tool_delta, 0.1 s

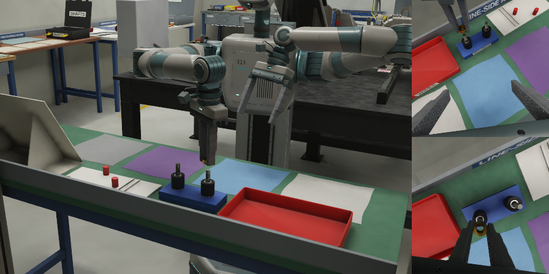R 12 498 1199, 0 100 0, -51 0 86, 27. L 166 419 1374, -35 89 -29, -64 0 77, 128. Base. Camera 645, 1 34 94, 100 -1 0

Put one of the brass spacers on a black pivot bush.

R497498509501500500473 L500500500500500500500 B500500500
